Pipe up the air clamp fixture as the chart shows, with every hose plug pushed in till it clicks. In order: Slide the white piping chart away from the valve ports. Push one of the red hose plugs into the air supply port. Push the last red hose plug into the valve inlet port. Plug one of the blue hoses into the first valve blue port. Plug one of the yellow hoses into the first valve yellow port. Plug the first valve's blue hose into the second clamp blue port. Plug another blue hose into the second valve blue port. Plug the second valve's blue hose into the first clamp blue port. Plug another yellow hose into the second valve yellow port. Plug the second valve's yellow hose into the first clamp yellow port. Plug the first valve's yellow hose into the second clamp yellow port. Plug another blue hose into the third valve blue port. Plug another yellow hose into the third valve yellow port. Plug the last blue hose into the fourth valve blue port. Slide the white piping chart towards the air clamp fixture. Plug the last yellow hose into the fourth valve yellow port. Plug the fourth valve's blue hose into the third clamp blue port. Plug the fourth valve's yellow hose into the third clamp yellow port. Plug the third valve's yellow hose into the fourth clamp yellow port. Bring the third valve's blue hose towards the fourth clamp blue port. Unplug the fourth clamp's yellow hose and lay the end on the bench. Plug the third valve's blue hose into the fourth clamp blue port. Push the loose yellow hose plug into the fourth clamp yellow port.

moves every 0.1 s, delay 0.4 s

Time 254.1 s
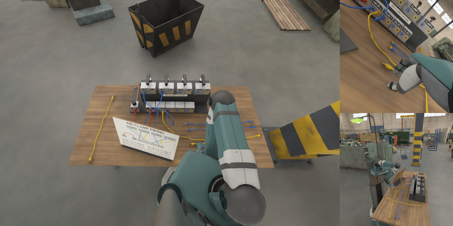C564 R549735292495600500507501600026t515526624i521568625m504567625e554613319 E534563

R498499518500499500500
R499500509
R499500504
hold
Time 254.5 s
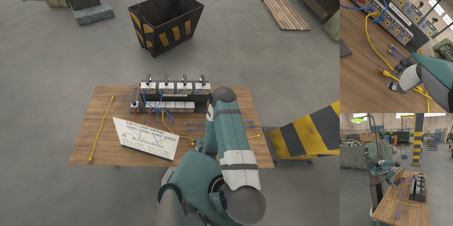C564 R548735302495600500505501600028t515525624i521568625m504568625e552605319 E534563

hold
R499506500500499500500
R497514501
R496520501500498500500
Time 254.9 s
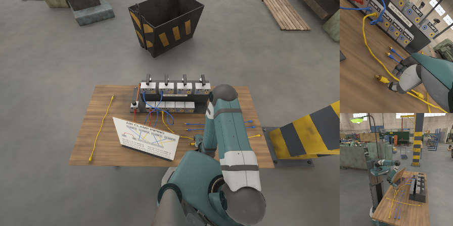C564 R547735306495600500504501600028t515525624i521568625m504568625e551604319 E534563

R496521501
R498518500
R500514500
R500508500
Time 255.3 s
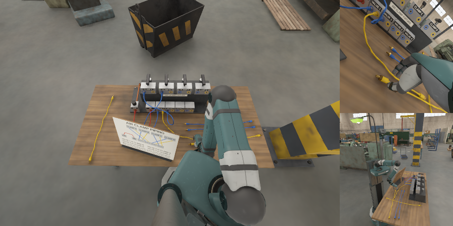C564 R546738306495600499503501600028t515525624i521568625m504568625e550609319 E534563

hold
Rm500501501
Rt500504499i500497499m500500501
Rt501510498i500494499m500498500
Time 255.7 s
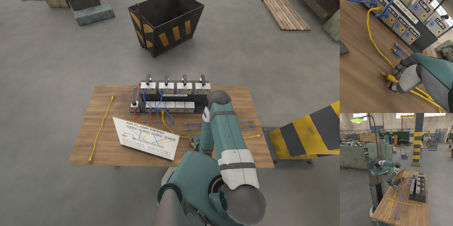C564 R546745307495600500502500600027t515525624i521568625m504568624e550614319 E534563

Rt501517496i500489497m500496499
R500500499t502519494i499488496m500494498
R500491499t501515495i499490497m500493499
R499480501t502514495i499489497m500495499
R496467508496502502500
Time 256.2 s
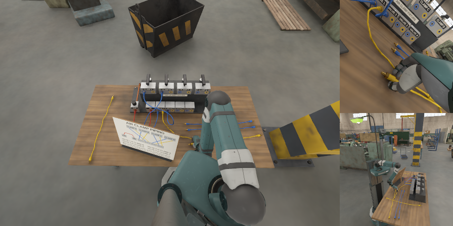C564 R546745307495600500502500600019t516531623i521564624m504567624e550615319 E534563

R492460517491505505500t502514495i500487496m500496499
R486470532484511508500t502515495m500495499
R479485545478516510500
R476493552474519509500t502516495i499487496m500495499
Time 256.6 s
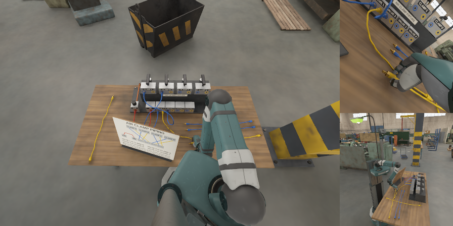C564 R545738308494600498503502600010t516537622i520562624m504562623e549605319 E534563

R475494552473521506500
R476495550474522504500t502517494i499486495m501494498
R477497547477524501500
R480500539482527500500t502518493i500485495m500493498
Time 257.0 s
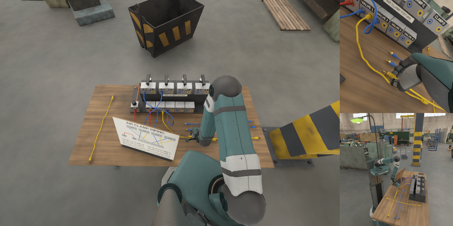C564 R538730321481595477518527595009t515537622i521561624m504561624e544584313 E534563

R483502529489531499500
R485505521494533499500
R486506518497533499500
R486507517498534498500t502519493i498484494m501493497
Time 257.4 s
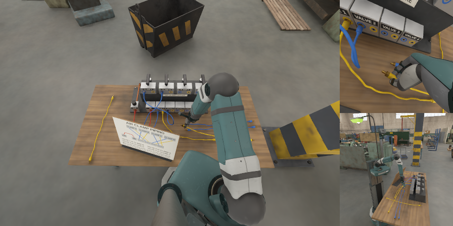C564 R527728340465582455545557569009t516537623i521561625m505560624e540586313 E534563

R485507517498534498500
R482506514497532497500
R479505512497531497500
R479505509498527497500
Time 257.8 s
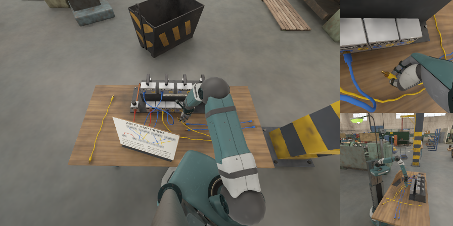C564 R520730350448579468571561536009t515537623i522560625m504560625e536592315 E534563

R481504507498522497500
R486503504498516497500
R491501503499511498500
R496500501500506499500
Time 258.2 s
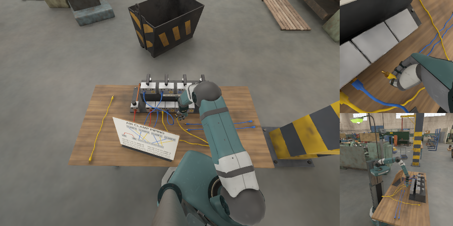C564 R512733356442581491581558497009t515536623i520560625m504559625e530597314 E534563

R499500500
hold
hold
R499499505503498501500
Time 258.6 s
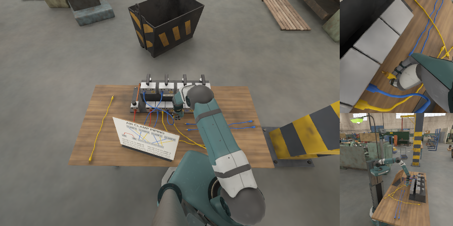C564 R506734358444583502581555479009t515536623i520560625m504559625e527600314 E534563

R498499510506496502500
R498499511505497502500
R499499509
R500499508
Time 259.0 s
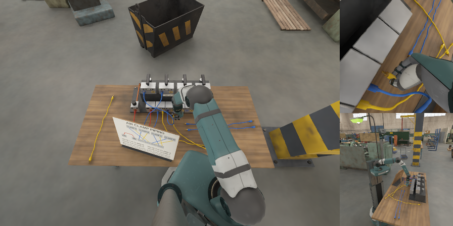C564 R506734358444583502581555479009t515536623i520560625m504559625e527600314 E534563

R501500507
R501500505
hold
hold
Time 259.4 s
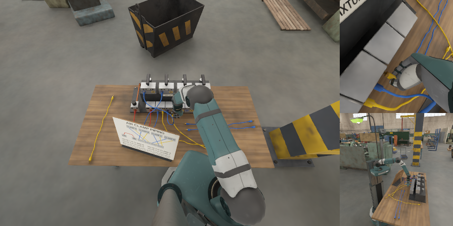C564 R505733363442581505580558485009t515536623i520560625m504559625e527601314 E534563

hold
hold
R499499504
R499499507
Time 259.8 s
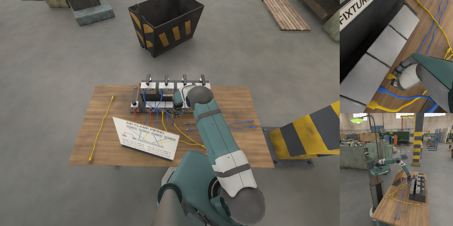C564 R506733364442581505580558485009t514536623i520560625m504559625e528601314 E534563

R499499508
R499498509
R498499509
R498498510
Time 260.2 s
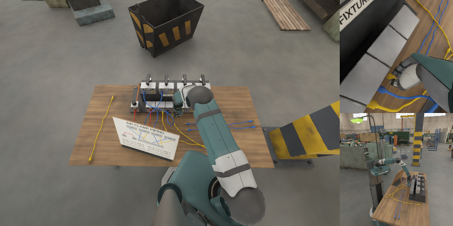C564 R505733364442581504580558484009t514536623i520560625m504559625e528602315 E534563

R498498512501499500500
R498498512
R497498512
R497497511
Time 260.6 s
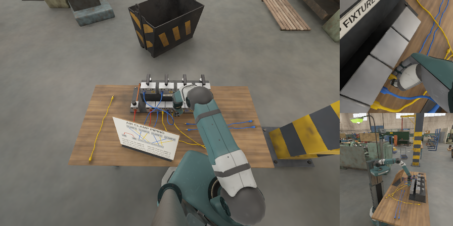C564 R505733366442581504580558484008t512537623i520560625m504560625e528603315 E534563

R497497509
hold
hold
hold
